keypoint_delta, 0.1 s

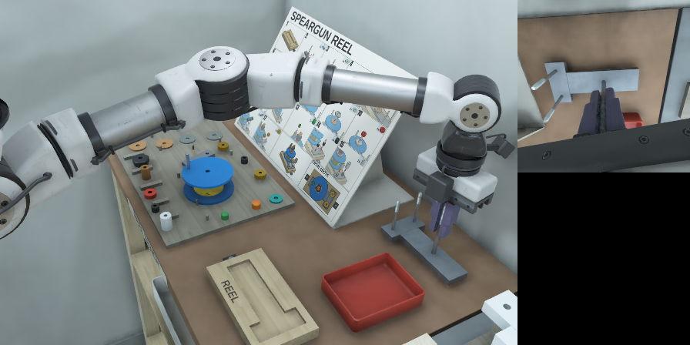R 296 568 643, -1 100 0, 60 0 -80, 7. Base. Camera 1503, 0 58 81, 100 0 0

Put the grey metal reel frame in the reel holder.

R495458497503500495497500508 B500500500
